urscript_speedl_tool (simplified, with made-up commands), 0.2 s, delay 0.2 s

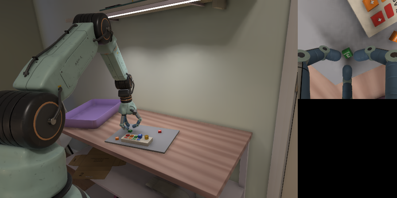R -134 444 950, 2 100 0, -100 2 0, 25, tips 0 -21 133, 18 10 132, -18 10 133. Base. Camera 476, -2 29 96, 100 7 0

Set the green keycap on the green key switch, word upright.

speedl(in_tool([0.001, 0.002, 0.029, 0.00, 0.00, 0.02]), a=5)
rq_move(212)
set_thumb([0.000, 0.016, -0.004])
set_index([-0.008, -0.005, -0.002])
set_middle([0.009, -0.005, -0.002])
set_base([0.000, 0.000, 0.00])
